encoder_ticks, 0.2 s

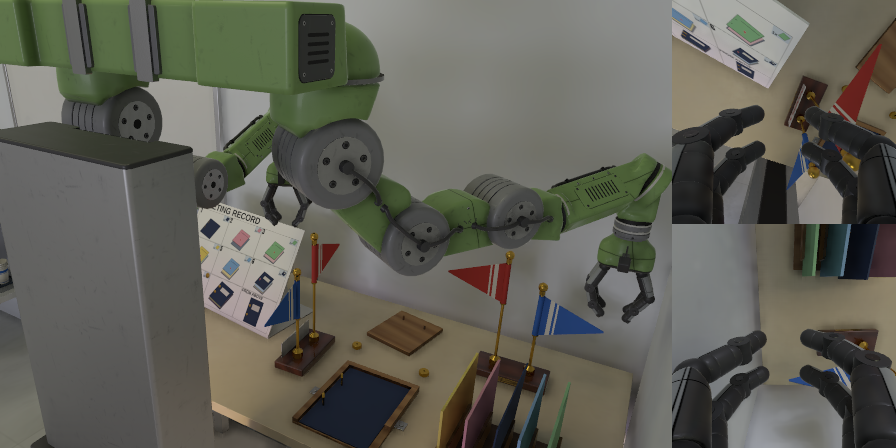R joints 36 45 36 19 42 -124 -84, 567 -548 298, -1 -1 -100, -3 100 -1, 29, tips 19 -22 146, 18 22 147, -18 22 146, -18 -22 146. L joints 0 -1 88 25 121 146 -128, 547 193 334, 0 0 -100, 35 -94 0, 34, tips 18 25 147, 18 -25 146, -18 -25 146, -18 25 146. Torso joints 841. Base. Camera -486 -545 815, 81 47 -36, 51 -86 2
2453,2556,2460,2261,2531,641,1087,29,19,-22,146,18,22,147,-18,22,146,-18,-22,146,2044,2037,3045,2336,3429,3711,596,34,18,25,147,18,-25,146,-18,-25,146,-18,25,146,841,0,0,2048

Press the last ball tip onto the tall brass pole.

done
